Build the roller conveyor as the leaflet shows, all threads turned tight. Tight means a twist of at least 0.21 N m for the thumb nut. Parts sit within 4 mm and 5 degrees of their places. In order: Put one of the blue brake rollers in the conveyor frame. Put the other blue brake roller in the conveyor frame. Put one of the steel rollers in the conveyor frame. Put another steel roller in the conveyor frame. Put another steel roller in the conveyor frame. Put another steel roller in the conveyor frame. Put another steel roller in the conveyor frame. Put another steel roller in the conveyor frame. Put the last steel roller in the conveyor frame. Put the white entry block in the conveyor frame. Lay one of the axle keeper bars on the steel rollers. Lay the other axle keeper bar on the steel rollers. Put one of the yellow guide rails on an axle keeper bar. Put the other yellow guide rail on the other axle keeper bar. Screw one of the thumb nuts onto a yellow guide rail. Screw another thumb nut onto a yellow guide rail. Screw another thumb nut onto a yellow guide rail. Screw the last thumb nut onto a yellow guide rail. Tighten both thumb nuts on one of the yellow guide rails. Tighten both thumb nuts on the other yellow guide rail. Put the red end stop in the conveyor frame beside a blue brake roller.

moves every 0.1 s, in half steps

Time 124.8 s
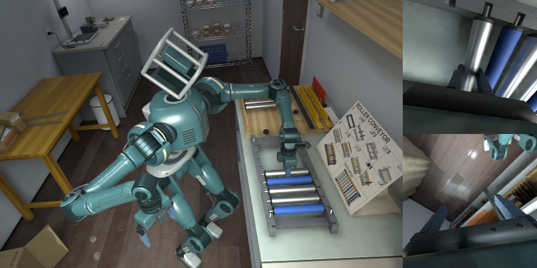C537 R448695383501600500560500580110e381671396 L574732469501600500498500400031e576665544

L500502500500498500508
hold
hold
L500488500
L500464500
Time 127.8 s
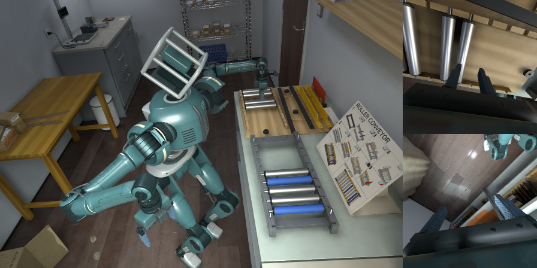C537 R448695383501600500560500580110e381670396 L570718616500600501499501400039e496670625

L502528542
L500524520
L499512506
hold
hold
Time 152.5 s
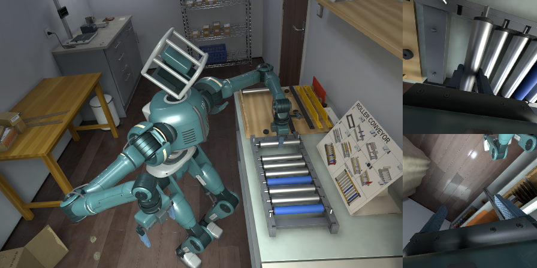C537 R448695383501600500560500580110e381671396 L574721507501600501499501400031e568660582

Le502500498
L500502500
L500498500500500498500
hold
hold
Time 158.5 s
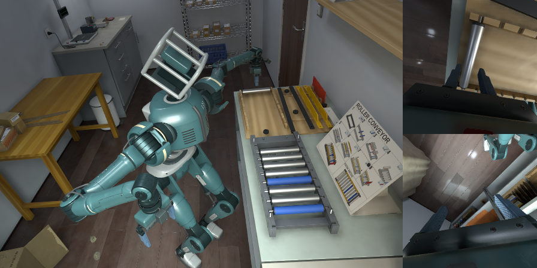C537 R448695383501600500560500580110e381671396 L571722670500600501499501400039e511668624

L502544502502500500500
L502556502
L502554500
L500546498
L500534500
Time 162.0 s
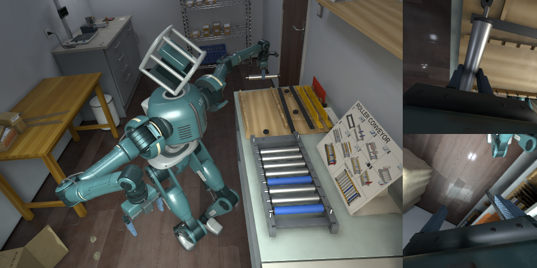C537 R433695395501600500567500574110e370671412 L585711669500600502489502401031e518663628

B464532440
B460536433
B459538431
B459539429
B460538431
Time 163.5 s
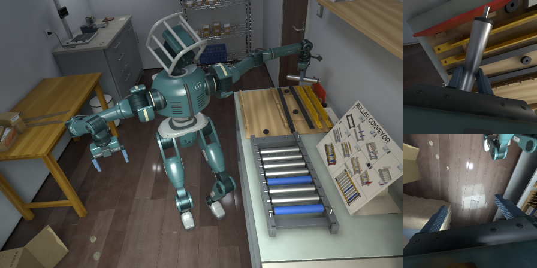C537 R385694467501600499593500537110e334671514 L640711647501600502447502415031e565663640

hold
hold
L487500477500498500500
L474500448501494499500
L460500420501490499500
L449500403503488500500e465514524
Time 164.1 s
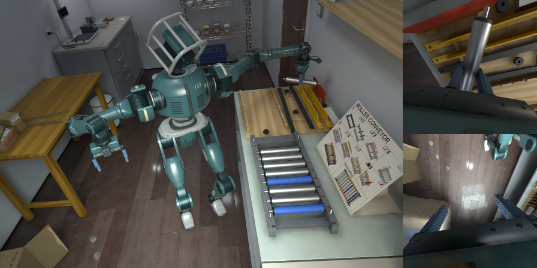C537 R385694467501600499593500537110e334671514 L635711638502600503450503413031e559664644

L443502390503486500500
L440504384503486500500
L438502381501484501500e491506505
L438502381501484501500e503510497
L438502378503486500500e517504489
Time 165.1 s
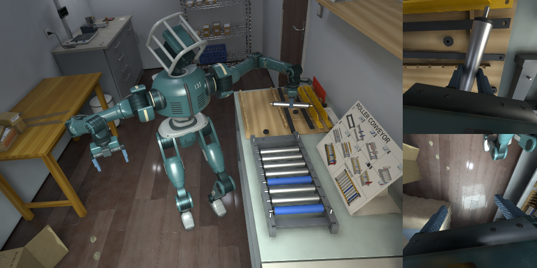C537 R385694467501600499593500537110e334670514 L604713576503600509475509404031e567666638

L439504382503486500500e567492425
L440502381504486499500e569492415
L440502381504486499500
L439502382503484500500
L439504382503484500500
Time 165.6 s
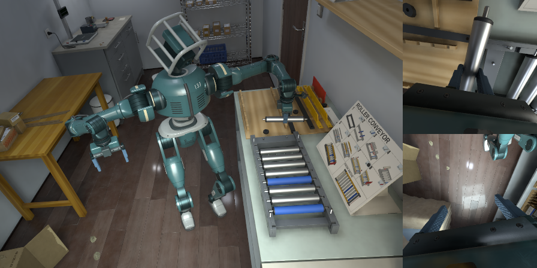C537 R385695467501600499593500537110e334670514 L588714545503599512488513402031e584663613

L442504385503486500500
L448512396503488500500
L456522416501488499500
L471530445500492500500
L486532472
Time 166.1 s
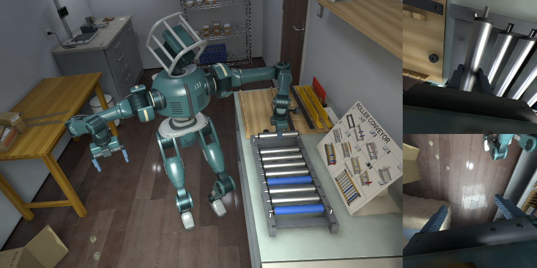C537 R385695467501600499593500537110e334670514 L575719521502599515498515401031e591663586

L498520491
hold
hold
hold
hold
L500514500501498499500
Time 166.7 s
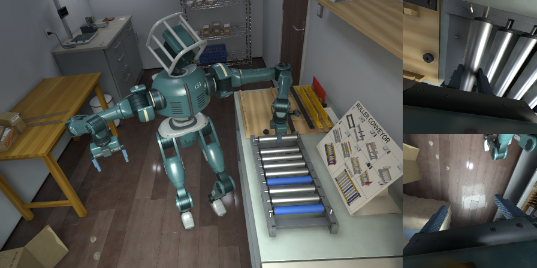C537 R385694467501600499593500537110e334670514 L575722520501599514498514401031e591663585

L500530500
L500540500
L500538500
L500530500e501500499
L500522500e500498497
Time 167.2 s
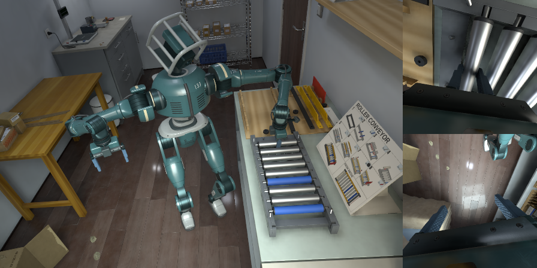C537 R385695467501600499593500537110e334670514 L575731520502599515499515401031e591665584

L500510500499500499500
hold
hold
hold
hold
L500504500501500499510
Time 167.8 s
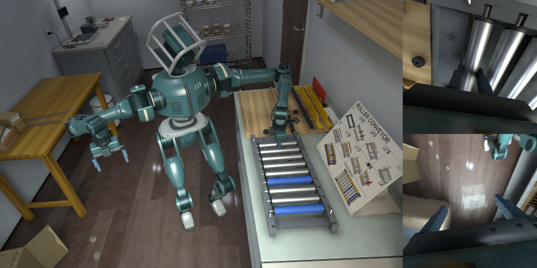C537 R385695467501600499593500537110e334670514 L575732520502599514499514401031e591665584

L500504500501500499508
hold
hold
L500488500
L500464500499500501500
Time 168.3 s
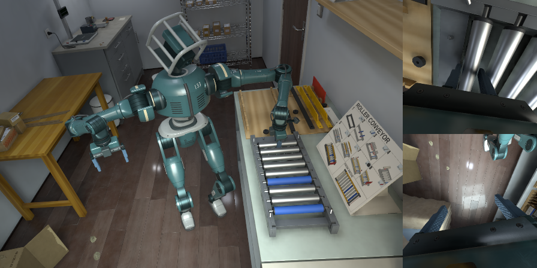C537 R385695467501600499593500537110e334670514 L575731520502599515499515401039e591665584

L508436509499504501500
L520420522499510501500
L543430545499522501500
L566460570499534501500
L582484587499542501500
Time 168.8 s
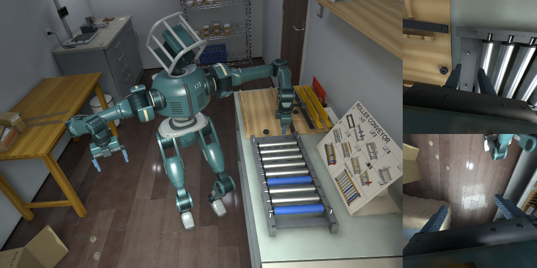C537 R385695467501600499593500537110e334670514 L585715531504599513481513403039e590662596

L588498591499546501500
L589500592499548501500
L591502591499548499500e462508580
L589502589497546500500e463510569
L591500588499546501500e465510556
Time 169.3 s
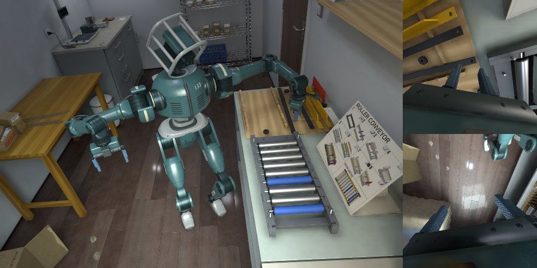C537 R385695467501600499593500537110e334671514 L609715555507599509443511419039e581664620

L592500586499548501500e471506545
L595500584499548501500e476504536
L594502582499546501500e483502523
L595500581499546501500e494502508
L598500581500548500500
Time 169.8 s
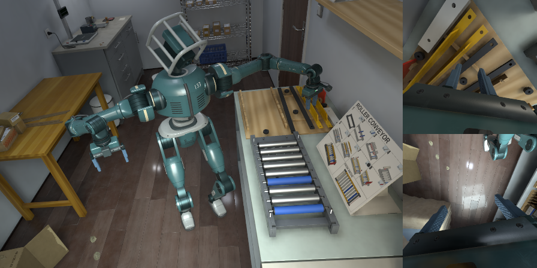C537 R385695467501600499593500537110e334671514 L634715577507600505414509449039e576665627

L598500578500548500500
L597500577500548500500
L598500578500548500500
L589502571500544500500
L574506557500536500500
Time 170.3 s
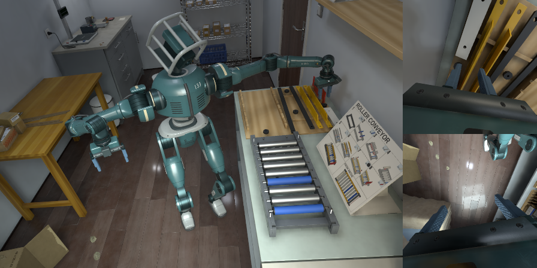C537 R385694467501600499593500537110e334671514 L658716598506600502401507487039e581663619

L560510542500528500500
L543516529501520499500
L525518515501512499500
L513512505501506499500
hold
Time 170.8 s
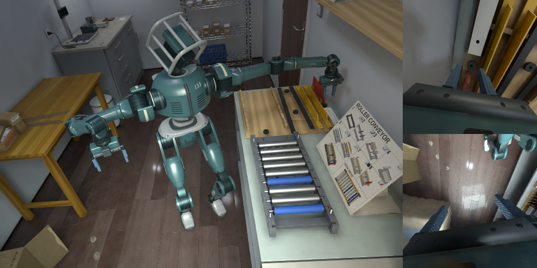C537 R385695467501600499593500537110e334671514 L666719604506600501400506500039e587663606

hold
hold
hold
L499516499500500500497
L500534497
L500548497499502501500
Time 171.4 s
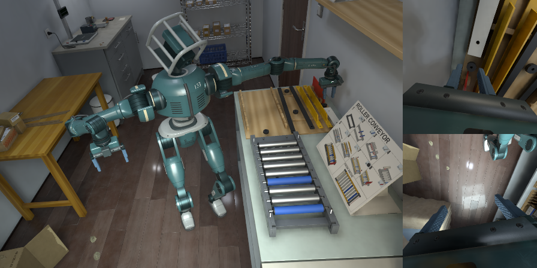C537 R385695467501600499593500537110e334670514 L666723604506600502400506500036e587663606

L500552497
L501548499
L500542500
L500534500
L500524500
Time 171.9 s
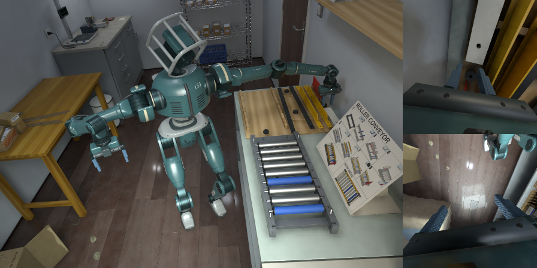C537 R385694467501600499593500537110e334670514 L666735603506600501400506501036e589667601

L500512500
hold
hold
hold
hold
L500500500501500499510
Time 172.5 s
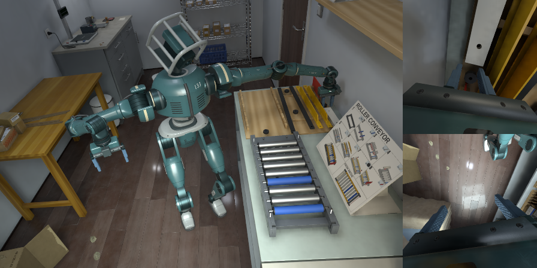C537 R385695467501600499593500537110e334670514 L666736603506600501400506501036e589667601

hold
hold
hold
L498502489499500501500
L493504471
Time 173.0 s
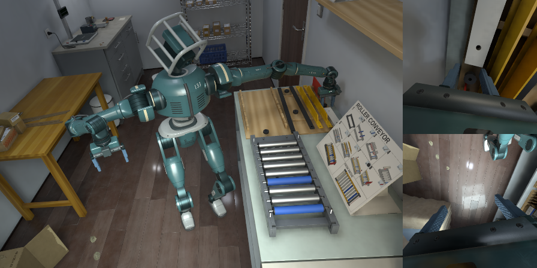C537 R385694467501600499593500537110e334670514 L666737602506600501400506501046e589667602

L492504453
L496502439
L498504432
L500504438
L499504452
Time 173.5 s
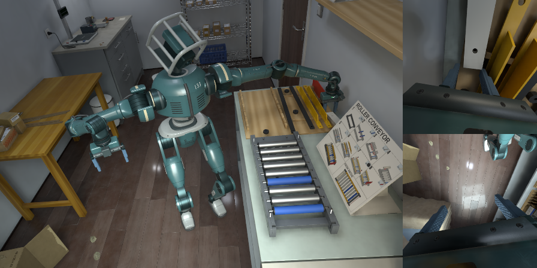C537 R385695467501600499593500537110e334670514 L665737587506600501400506502046e589666601

L500504462
L500502476
hold
hold
hold
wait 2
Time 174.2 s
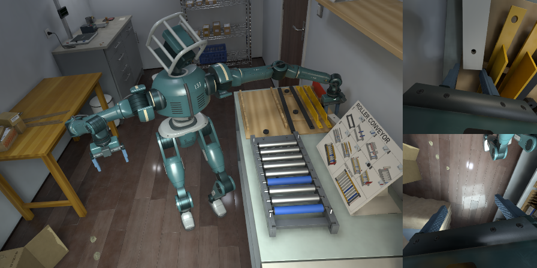C537 R385695467501600499593500537110e334670514 L664738583506600501400506502046e589666599

L503482500501498501500
L504466496500496500500
L506466471500490497500
L505476444500482497500
L506488430500480497500
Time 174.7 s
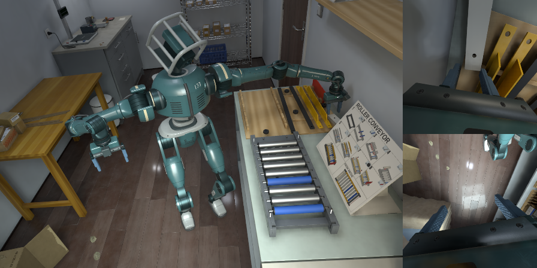C537 R385694467501600499593500537110e334670514 L666731577507600501400507494046e590665596

L506494438502480496500
L505496452500484497500
L503498468500490497500
L501500483
L500500494
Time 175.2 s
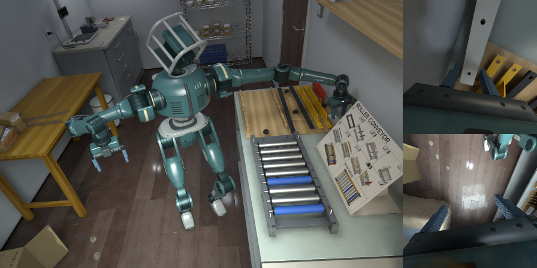C537 R385695467501600499593500537110e334670514 L667730566510600503402510482046e591666589

hold
hold
hold
L501518499500500500506
L500536497
L500538497
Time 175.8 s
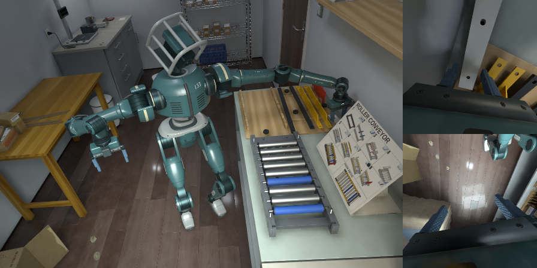C537 R385695467501600499593500537110e334670514 L667735565510600503402510482052e591667588

L500528500
L500516500
hold
hold
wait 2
L500500500500500500460
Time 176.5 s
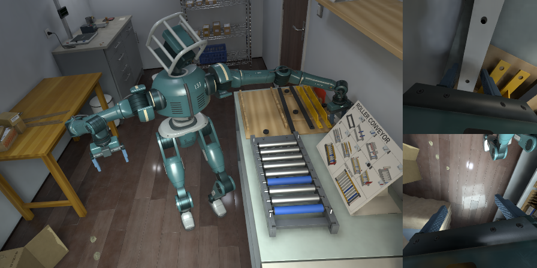C537 R385695467501600499593500537110e334670514 L667738565510600503402510482052e591669587

L500500500500500500460
L500500500500500500460
L500500500500500500460
hold
hold
L500486500
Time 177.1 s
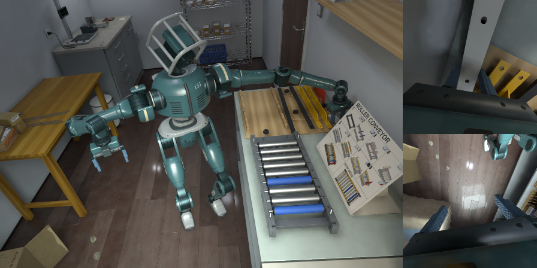C537 R385695467501600499593500537110e334670514 L667738565510600503402510482040e591669587

L500462500
L497430500500498500500
L493404498
L475410496499490501500
L448440493499480501500
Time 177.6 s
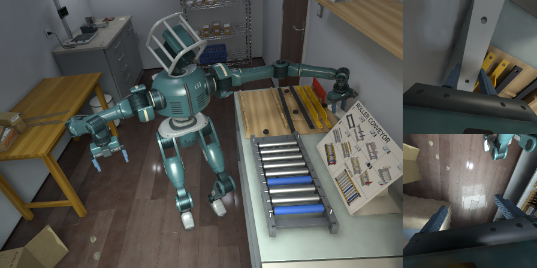C537 R385695467501600499593500537110e334670514 L663719564510599503403510477040e590663594

L430466494500474500500
L411480492500468500500
L390490486499460501500
L372498484500454503500e468508569
L368498482500452503500e470510557
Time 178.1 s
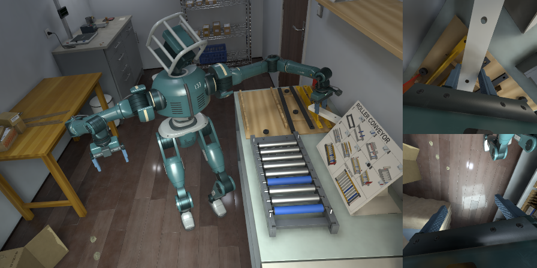C537 R385695467501600499593500537110e334671514 L636715561509599506417511446040e584663615

L371500477500452503500e474512543
L373500470500452503500
L373500461500452503500
L373500456500450503500
L375500449500450503500
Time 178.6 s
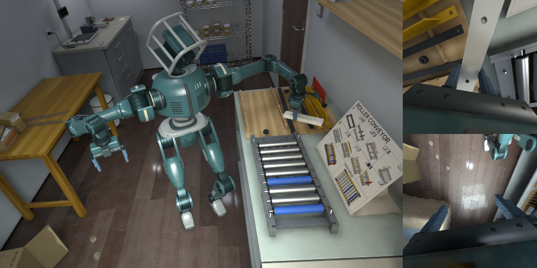C537 R385695467501600499593500537110e334670514 L606714554507599508445511417040e580665621

L380500442500452503500
L383502436499452501500
L386502434500452500500
L394506437501456501500
L408512446500462503500
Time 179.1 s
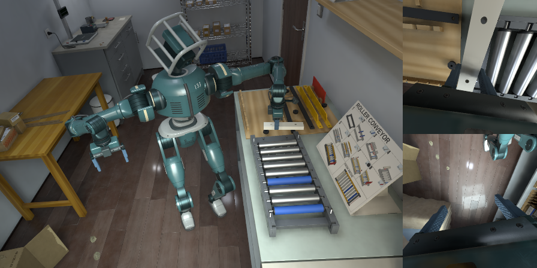C537 R385695467501600499593500537110e334670514 L576715538504599510484510402040e587663607

L431522460499472501500
L459528475499482501500
L481524488
L493512495
hold
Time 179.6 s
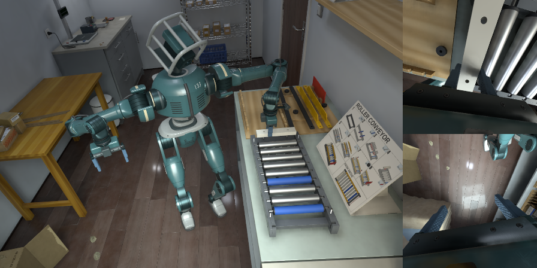C537 R385694467501600499593500537110e334670514 L566720532501600509499509400040e590663598

hold
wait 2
L501514501501498499500
L500528503
L500534503
L499530501
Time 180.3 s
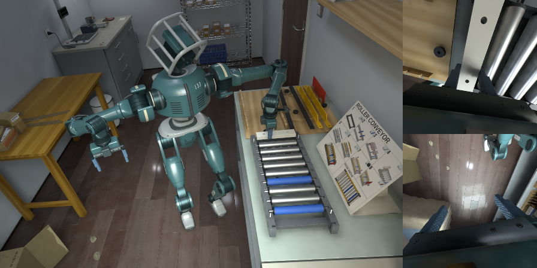C537 R385695467501600499593500537110e334671514 L566725532501600510499510400040e590664598

L500524500
L500520500
L500510500
hold
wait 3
L500502500500500500510
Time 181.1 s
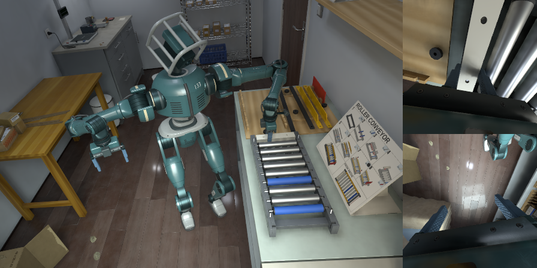C537 R385695467501600499593500537110e334671514 L566729532501600510499510400040e590664598

L500502500500500500506
hold
hold
L501486501
L501460504500502500500
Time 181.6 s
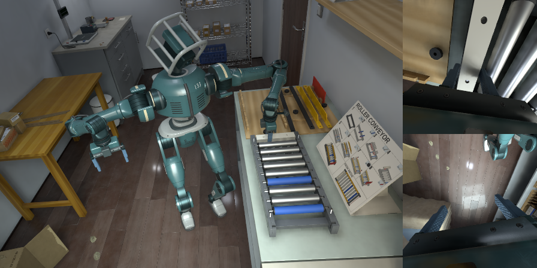C537 R385695467501600499593500537110e334671514 L566728532501600510499510400046e590664598

L510440520499512501500
L525434548499528501500
L540448580499542501500
L550470603497556503500
L555486614497562503500
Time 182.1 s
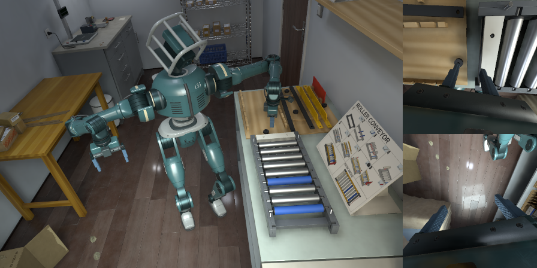C537 R385695467501600499593500537110e334671514 L574715547502600507471508405046e582663618

L557492619496566501500e408508627
L557494619497566503500e398512611
L558492617497566503500e401514590
L558492617497566503500e406506572
L558494617499566501500e417508554
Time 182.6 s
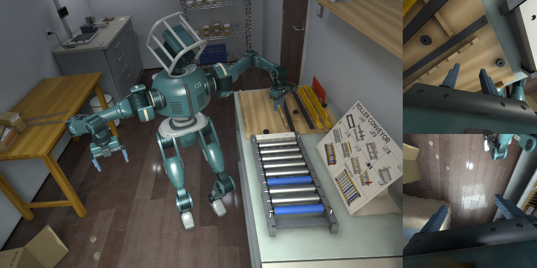C537 R385695467501600499593500537110e334670514 L589713579503600503423504437046e557665646

L558492617499566501500e429506541
L558492617499568501500e442502528
L554492613501564501500e457502521
L548494600501556501500
L540494580501546501500
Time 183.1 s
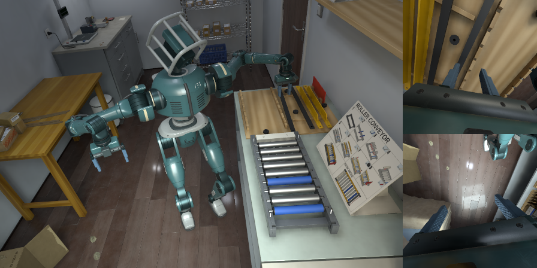C537 R385695467501600499593500537110e334670514 L603711609501600501401501488046e543666653

L530494559500534500500
L518498535501522499500
hold
hold
hold
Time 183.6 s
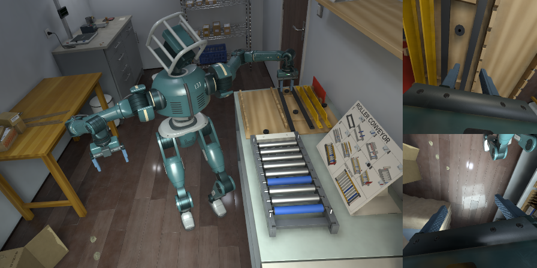C537 R385694467501600499593500537110e334670514 L608710617501600501400501505046e542665653

L500500500
hold
hold
L500518500500500500488
L500538500
L500556500499500501500e497522500
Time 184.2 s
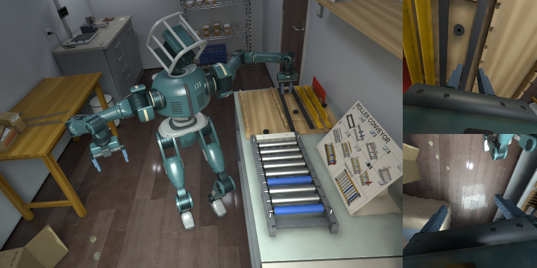C537 R385695467501600499593500537110e334670514 L608715617501600502400501505034e541665653

L500564500e497524500
L500570500e499524499
L500570500e499520499
L500562500e499518499
L500552500
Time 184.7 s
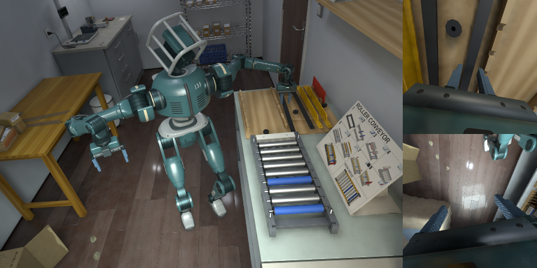C537 R385694467501600499593500537110e334670514 L608732617501600501400501505034e541671653

L500538500
L500528500
L500514500
hold
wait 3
L500500500500500500466
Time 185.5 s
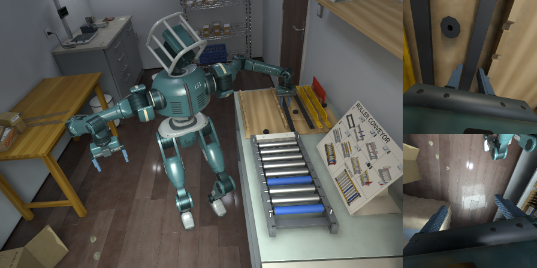C537 R385695467501600499593500537110e334670514 L608737617501600501400501506034e542673653

hold
hold
hold
hold
hold
L500486500
